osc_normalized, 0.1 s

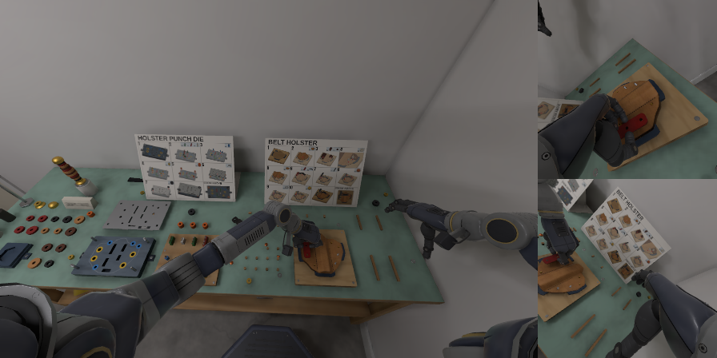R 408 -380 231, 0 0 -100, 94 34 0, 96, tips 15 -28 114, 22 121 114, 4 122 116, -12 122 112, -28 115 94. L 430 -120 45, 0 0 -100, -5 100 0, 10, tips 18 -29 107, 18 -63 108, 6 -45 63, -10 -43 56, -22 -42 51. Base. Head 3 48. Camera 112 2 769, 67 4 -74, 5 -100 0

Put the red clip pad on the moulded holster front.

[0.000, 0.000, 0.000, 0.000, 0.000, 0.000, -1.00, 0.000, 0.000, 0.000, 0.000, 0.000, 0.000, 0.000, 0.000, 0.000, 0.000, 0.000, 0.000, 0.000, 0.000, 0.000, 0.006, 0.005, 0.000, 0.000, 0.000, 0.000, 1.00, 0.000, 0.000, 0.000, 0.000, 0.000, 0.000, 0.000, 0.000, 0.000, 0.000, 0.000, 0.000, 0.000, 0.000, 0.000, 0.000, 0.000, 0.000, 0.000, 0.000]
